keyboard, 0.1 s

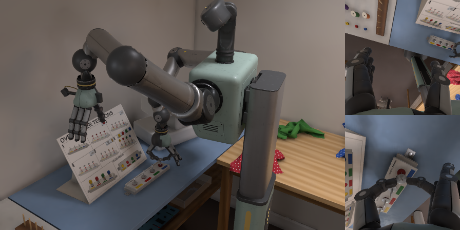R -37 992 1589, -1 100 0, 100 1 -7, 18, tips 0 -20 129, 23 90 139, 0 15 131, -23 82 143. L -268 619 1195, 0 100 0, 40 0 92, 126, tips 0 76 145, 23 -74 147, 0 -74 147, -23 -74 147. Base. Camera 1047, 1 43 90, 100 -2 0

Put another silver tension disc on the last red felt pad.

R> f3 x15
